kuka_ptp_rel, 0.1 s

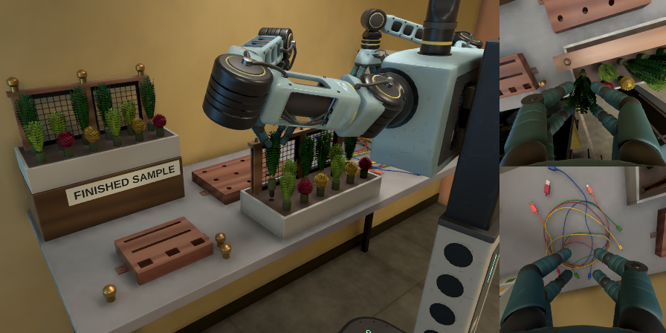R joints 108 82 -86 124 105 -106 -21, 362 -319 249, -1 1 -100, 42 91 0, 30, tips 19 -23 131, 19 23 131, -19 23 131, -19 -24 131. L joints 124 72 -103 139 -69 95 -49, 314 222 228, 0 0 -100, -42 -91 0, 22, tips 19 18 131, 19 -20 131, -19 -19 131, -19 19 130. Torso joints 668. Base. Camera -248 900 552, 63 -66 -41, -73 -69 0

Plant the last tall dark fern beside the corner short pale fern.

R: GRIP(30.0)
L: PTP_REL {A1 -0.60, A2 0.17, A3 -0.40, A4 0.31, A5 -0.88, A6 -0.51, A7 0.03}
L: GRIP(6.8)
